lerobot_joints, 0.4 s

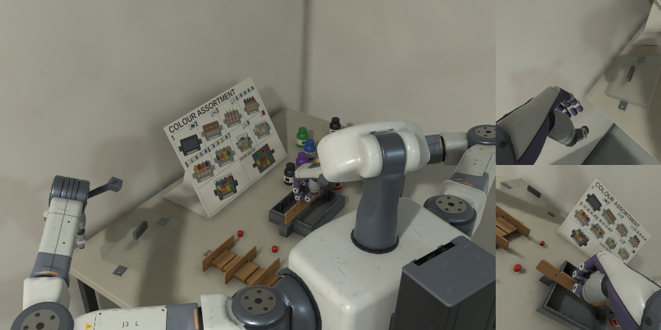R joints 90 69 -98 123 55 -49 48, 529 -231 884, 12 4 -99, 93 34 13, 0, tips 15 40 123, 24 51 125, 6 51 125, -9 40 60, -20 38 55. L joints 89 65 -78 96 72 -69 32, 615 370 972, 0 0 -100, -100 0 0, 30, tips 15 -24 124, 21 -69 126, 4 -69 125, -12 -70 122, -28 -72 109. Torso joints 604. Base. Camera -460 574 1833, 71 -45 -55, -54 -84 -2
{"right_j1.pos": 90.4, "right_j2.pos": 68.7, "right_j3.pos": -98.1, "right_j4.pos": 122.6, "right_j5.pos": 54.8, "right_j6.pos": -49.1, "right_j7.pos": 47.6, "right_grip.pos": 0, "right_thumb_x.pos": 15.3, "right_thumb_y.pos": 40.0, "right_thumb_z.pos": 123.4, "right_index_x.pos": 24.1, "right_index_y.pos": 51.1, "right_index_z.pos": 124.9, "right_middle_x.pos": 5.8, "right_middle_y.pos": 51.1, "right_middle_z.pos": 125.2, "right_ring_x.pos": -9.4, "right_ring_y.pos": 39.6, "right_ring_z.pos": 60.2, "right_little_x.pos": -20.3, "right_little_y.pos": 38.1, "right_little_z.pos": 54.6, "left_j1.pos": 88.8, "left_j2.pos": 65.3, "left_j3.pos": -77.8, "left_j4.pos": 95.5, "left_j5.pos": 71.7, "left_j6.pos": -69.1, "left_j7.pos": 31.9, "left_grip.pos": 32, "left_thumb_x.pos": 15.1, "left_thumb_y.pos": -24.0, "left_thumb_z.pos": 124.1, "left_index_x.pos": 21.0, "left_index_y.pos": -69.2, "left_index_z.pos": 125.5, "left_middle_x.pos": 4.1, "left_middle_y.pos": -69.4, "left_middle_z.pos": 124.9, "left_ring_x.pos": -12.4, "left_ring_y.pos": -69.6, "left_ring_z.pos": 121.7, "left_little_x.pos": -27.6, "left_little_y.pos": -72.3, "left_little_z.pos": 109.1, "t1.pos": 603.6, "forward.pos": 0.0, "left.pos": 0.0, "turn_left.pos": 0.0}

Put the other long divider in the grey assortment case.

{"right_j1.pos": 91.0, "right_j2.pos": 73.4, "right_j3.pos": -99.5, "right_j4.pos": 115.0, "right_j5.pos": 63.4, "right_j6.pos": -42.2, "right_j7.pos": 33.4, "right_grip.pos": 0, "right_thumb_x.pos": 21.4, "right_thumb_y.pos": 78.7, "right_thumb_z.pos": 100.5, "right_index_x.pos": 17.8, "right_index_y.pos": 30.8, "right_index_z.pos": 113.8, "right_middle_x.pos": 4.4, "right_middle_y.pos": 30.3, "right_middle_z.pos": 112.0, "right_ring_x.pos": -9.6, "right_ring_y.pos": 39.9, "right_ring_z.pos": 60.0, "right_little_x.pos": -19.8, "right_little_y.pos": 38.0, "right_little_z.pos": 54.6, "left_j1.pos": 88.8, "left_j2.pos": 65.3, "left_j3.pos": -77.8, "left_j4.pos": 95.5, "left_j5.pos": 71.7, "left_j6.pos": -69.1, "left_j7.pos": 31.9, "left_grip.pos": 32, "left_thumb_x.pos": 15.3, "left_thumb_y.pos": -23.9, "left_thumb_z.pos": 124.1, "left_index_x.pos": 20.9, "left_index_y.pos": -68.9, "left_index_z.pos": 125.7, "left_middle_x.pos": 4.1, "left_middle_y.pos": -68.7, "left_middle_z.pos": 125.4, "left_ring_x.pos": -12.4, "left_ring_y.pos": -69.6, "left_ring_z.pos": 121.7, "left_little_x.pos": -27.4, "left_little_y.pos": -72.3, "left_little_z.pos": 109.1, "t1.pos": 603.7, "forward.pos": 0.0, "left.pos": 0.0, "turn_left.pos": 0.0}
